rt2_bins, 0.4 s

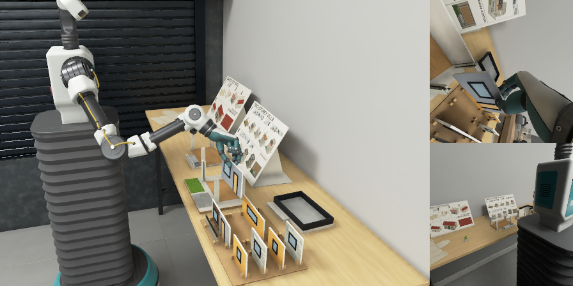R 518 -544 211, 6 -60 -80, 100 9 1, 0, tips 15 39 124, 24 54 125, 6 54 125, -10 42 56, -22 41 51. Base. Camera 111 -1671 788, 27 88 -38, 96 -29 0

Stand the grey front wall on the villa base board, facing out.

0 119 199 141 129 124 125 254 128 128 128 128 128 128 128 128 128 128 128 128 128 128 128 128 128 128
